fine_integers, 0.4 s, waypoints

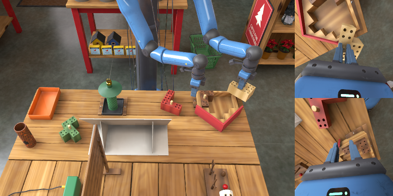R 513 41 141, 0 1 -100, -72 69 0, 34. L 604 274 190, 1 0 -100, -46 89 -1, 13. Base. Camera 1309 -553 1201, -61 24 -76, 37 93 0
51268,4097,14102,-12360,28806,70,3401,60418,27430,19022,-7424,30412,-49,1275,0,0,0

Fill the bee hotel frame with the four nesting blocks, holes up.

49396,-7804,13129,-11642,29183,-42,3401,57443,21363,19130,-13702,27275,-634,0,4,-10,-2
